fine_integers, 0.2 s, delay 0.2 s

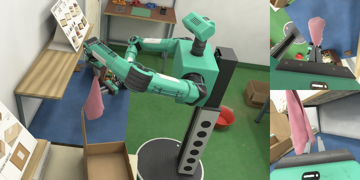R 604 63 961, 74 67 -5, 67 -74 2, 19. L 602 124 1149, -14 -21 -97, 82 -57 0, 2. Base. Camera 417 1350 2007, -3 -79 -61, -99 -6 13
60445,6318,96065,-18441,-7309,-17571,1861,60201,12419,114881,26582,13996,-3395,173,0,0,0

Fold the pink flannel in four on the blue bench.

59303,5300,96402,-18439,-7310,-17574,1861,60189,12399,114896,26579,14007,-3390,284,-1,2,1
